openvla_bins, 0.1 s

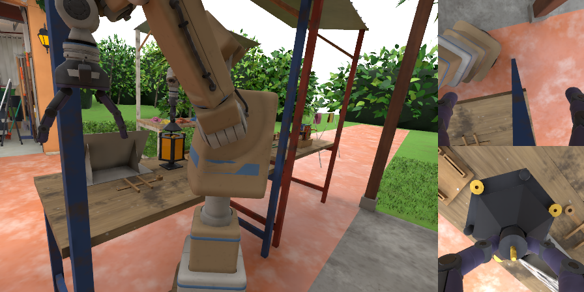R -305 -174 1371, -9 97 24, 0 24 -97, 24, tips 0 -19 145, 0 22 146. L -285 -25 450, -9 97 24, -80 7 -59, 126, tips 0 75 146, 0 -74 147. Base. Camera 515, 9 -97 -24

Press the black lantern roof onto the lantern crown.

127 131 129 128 128 128 20 128 128 128 128 128 128 128 128 128 128 128 128 255 128 128 128 128 128 128 128 128 128
